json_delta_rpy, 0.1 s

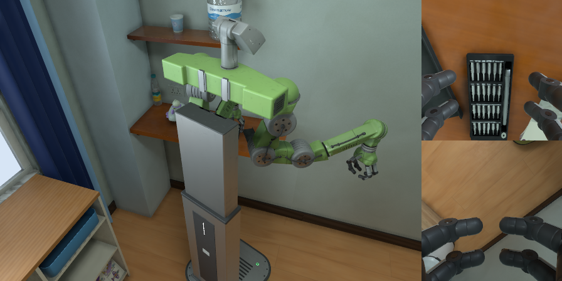R 370 -479 1085, 0 0 -100, 33 94 0, 15, tips 18 -16 130, 18 15 130, -18 15 130, -18 -15 131. L 423 284 976, 0 0 -100, -53 85 0, 76, tips 18 47 147, 18 -46 147, -18 -46 146, -18 46 147. Base. Camera -809 -676 2093, 58 54 -61, 66 -75 -4

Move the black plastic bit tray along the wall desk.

{"left": {"position": {"x": 0.1, "y": -0.6, "z": -5.7}, "rotation": {"roll": 0.0, "pitch": 0.0, "yaw": 0.4}}}
